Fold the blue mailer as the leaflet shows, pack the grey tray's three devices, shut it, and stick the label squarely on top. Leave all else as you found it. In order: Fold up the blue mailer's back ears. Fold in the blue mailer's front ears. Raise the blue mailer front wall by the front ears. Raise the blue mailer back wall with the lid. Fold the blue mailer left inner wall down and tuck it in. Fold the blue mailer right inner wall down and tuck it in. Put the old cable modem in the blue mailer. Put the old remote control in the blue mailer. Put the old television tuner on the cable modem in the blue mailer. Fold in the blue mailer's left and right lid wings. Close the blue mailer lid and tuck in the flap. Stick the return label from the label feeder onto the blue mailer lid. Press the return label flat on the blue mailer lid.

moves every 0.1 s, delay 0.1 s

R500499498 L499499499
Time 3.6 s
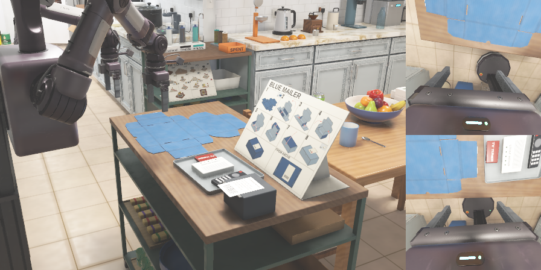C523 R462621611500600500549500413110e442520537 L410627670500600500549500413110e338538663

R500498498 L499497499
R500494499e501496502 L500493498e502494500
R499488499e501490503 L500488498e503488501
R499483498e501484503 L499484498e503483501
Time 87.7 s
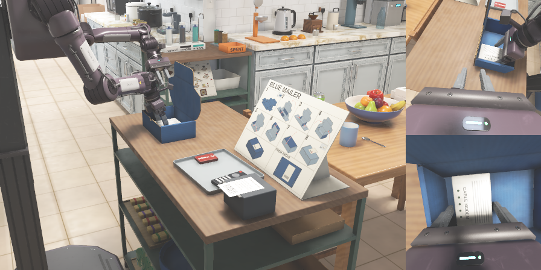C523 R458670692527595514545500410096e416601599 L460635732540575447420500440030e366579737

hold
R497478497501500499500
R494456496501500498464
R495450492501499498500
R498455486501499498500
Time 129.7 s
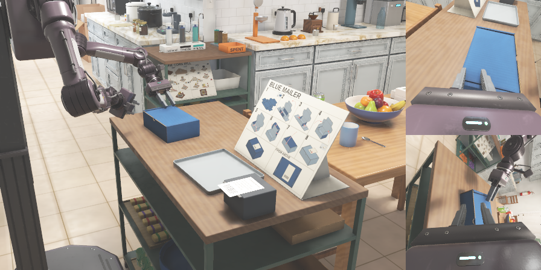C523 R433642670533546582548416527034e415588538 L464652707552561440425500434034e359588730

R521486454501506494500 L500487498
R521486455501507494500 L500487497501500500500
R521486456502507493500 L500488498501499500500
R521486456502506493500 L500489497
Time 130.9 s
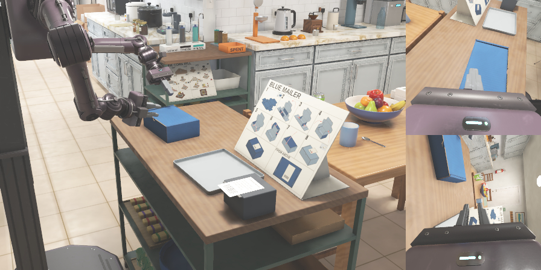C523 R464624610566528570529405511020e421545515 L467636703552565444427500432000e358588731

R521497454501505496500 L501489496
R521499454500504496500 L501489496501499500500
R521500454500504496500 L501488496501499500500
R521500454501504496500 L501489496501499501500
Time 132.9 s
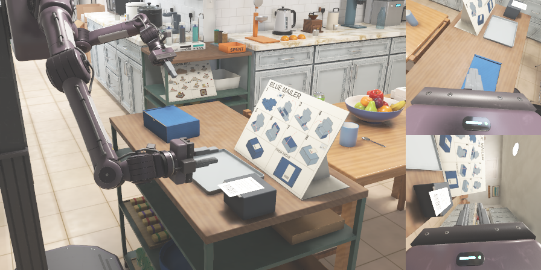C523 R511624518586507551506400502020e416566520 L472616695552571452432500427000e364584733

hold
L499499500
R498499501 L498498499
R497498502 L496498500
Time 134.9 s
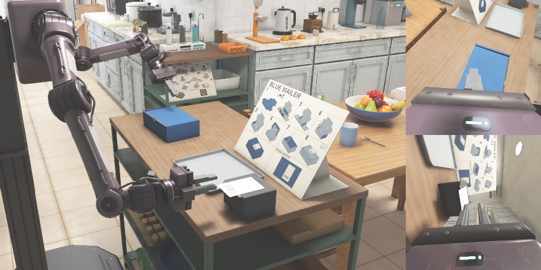C523 R511646518586507551506400502020e415587520 L471637695552571452432500427000e364604733

R499506501e502505496 L498507500e503512500
hold
L498499501
hold
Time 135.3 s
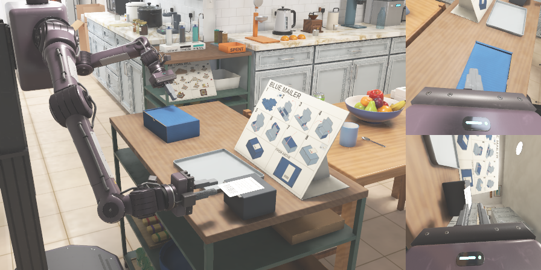C523 R511649518586507551506400502020e415590519 L471640695552571452432500427000e364610733

hold
R504509504499500500500
R509517507
R511513508
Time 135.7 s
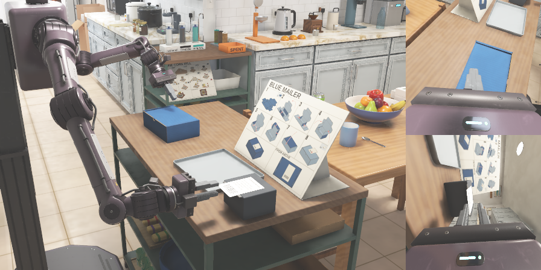C523 R512652519586507551506400503020e415592520 L471640695552571452432500427000e364609733

R513505507
R514500507
R512499507
R506499504
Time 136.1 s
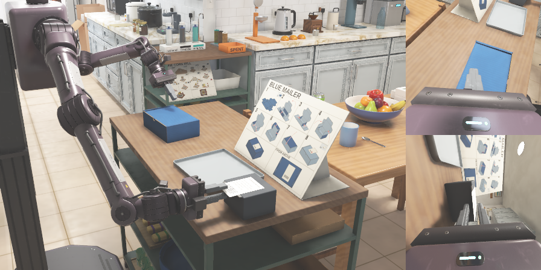C523 R519654522586507551506400503020e418598525 L471640695552571452432500427000e364609733

R501499502
hold
R498498500500500500480
hold
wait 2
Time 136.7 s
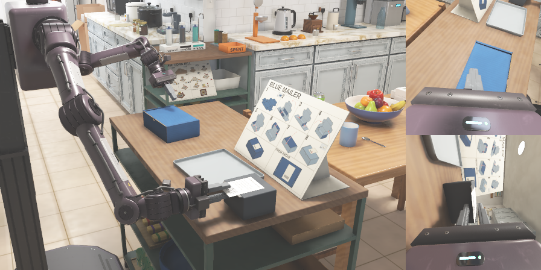C523 R520654523586507551506400503020e419598526 L471640695552571452432500427000e364609733

hold
hold
hold
hold
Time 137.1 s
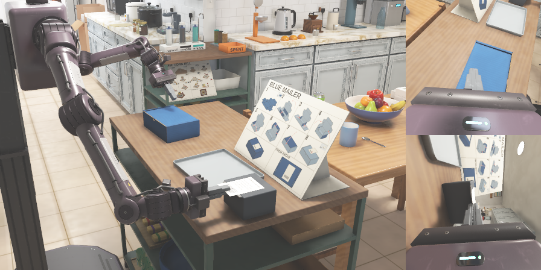C523 R520654523586507551506400503000e419598526 L471640695552571452432500427000e364609733

R494479503
R488460508
R480462523 L498498501
R478476538
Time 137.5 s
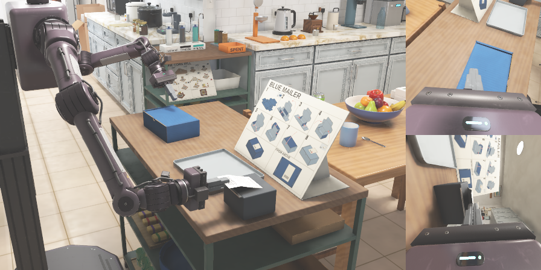C523 R517643525586507551506400503000e420576516 L472640695552571452432500427000e364609733

R480488547500499500500
R483496551500498500500 L500500501
R484499551
R484500551500498499500 L499499500
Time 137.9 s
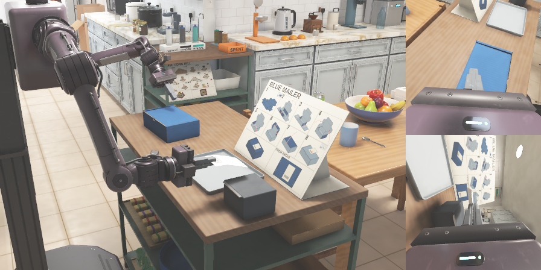C523 R509639543586508551507400504000e423566515 L471640695552571452432500427000e364609733

R483499551
R483498551501498500500
R483499551 L499499501
R483499550500498500500
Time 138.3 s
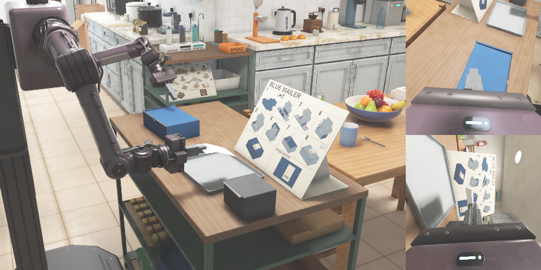C523 R501639568584507553506400503000e423566515 L471640695552571452432500427000e364609733

R483499550
R484499550500498500500
R484499550 L499499501
R483499550500498500500
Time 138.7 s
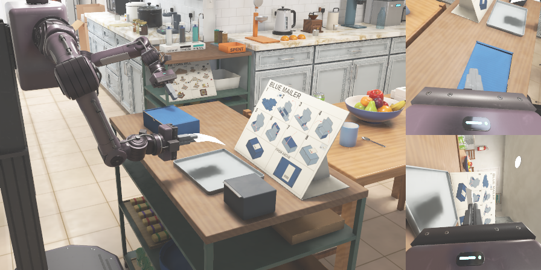C523 R494639590583507555506400503000e422574516 L472640695552571452432500427000e364609733

R483499550
R483499550500498500500
R483499550
R483500550500498500500 L499499501
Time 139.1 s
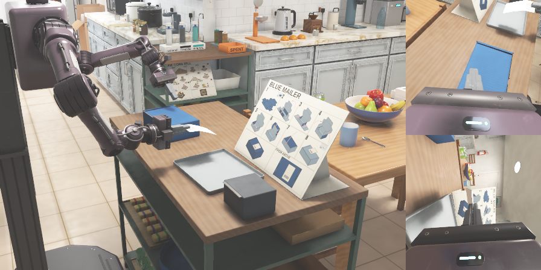C523 R487639613582507557506400504000e418588520 L472640695552571452432500427000e365609733

R483500550
R483500550500499500500
R483499550500498500500 L499499500
R483499549
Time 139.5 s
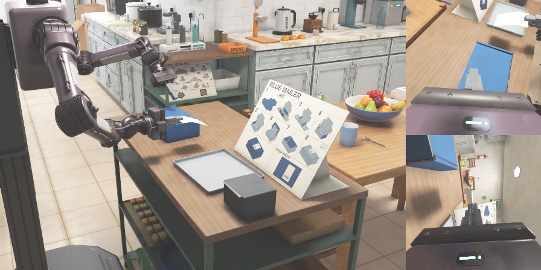C523 R480640635581507558506400504000e415605530 L472640696552571452432500427000e365609733

R482501549 L499499500
R481501548500499500500
R478502546e494528538 L499499501
R475504545 Le502494504
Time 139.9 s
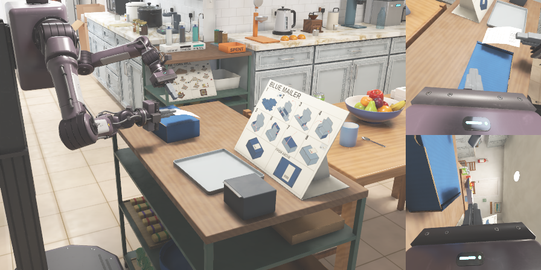C523 R473640655580507559506400504000e411617541 L472640696552571452432500427000e365609733

R473505544
R474505540 L499499500e502494505
R483502524
R494500507
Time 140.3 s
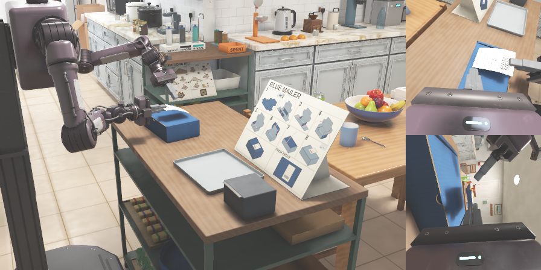C523 R460642676580507559506400504000e405628561 L472640696552571452432500427000e364607735

L500499498500501500500
hold
hold
hold
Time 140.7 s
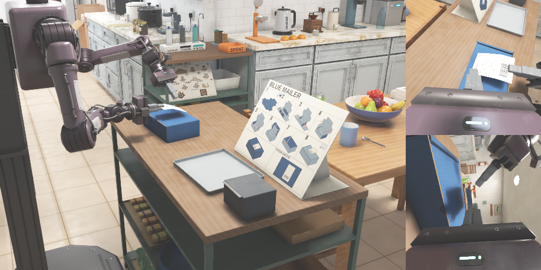C523 R460642676580507560506400504000e405628561 L472640696551571451431500427000e365606735

hold
hold
R500500498
hold
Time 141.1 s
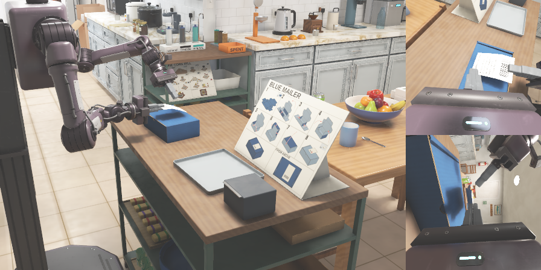C523 R460642676580507560506400504000e405628561 L472640696551571451431500427000e365606735

hold
hold
R500498496
R500498494500501500500 L500500498
R500502496 L502503492
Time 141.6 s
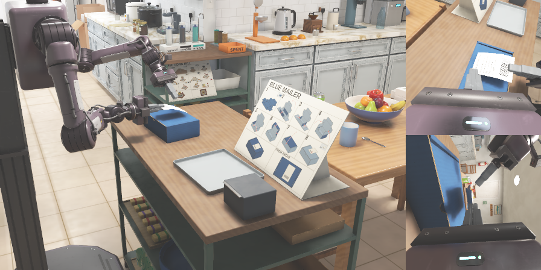C523 R460642675580507559506400504000e405628560 L472640696551571451431500427000e365607735

R500507499 L505505487
R501509499 L507507485
R501509499 L508507485500501500500
R500509500 L507507485
